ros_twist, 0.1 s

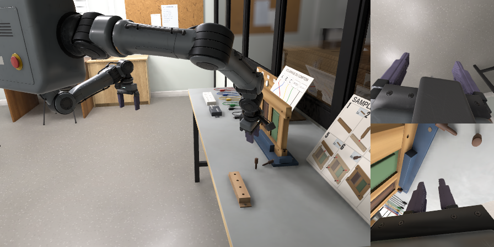R 465 -585 97, 47 8 -88, -86 26 -44, 29. L 533 102 112, 0 0 -100, 0 -100 0, 94. Base. Camera -568 -884 578, 80 47 -37, 50 -87 -4

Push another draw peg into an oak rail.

right_twist: {linear: {x: -0.177, y: -0.101, z: -0.006}, angular: {x: 0.95, y: 0.72, z: -0.29}}
right_gripper: {position: 0.029}
left_twist: {linear: {x: 0.000, y: 0.000, z: 0.000}, angular: {x: 0.00, y: 0.00, z: 0.00}}
left_gripper: {position: 0.094}
cmd_vel: {linear: {x: 0.000, y: 0.000}, angular: {z: 0.00}}
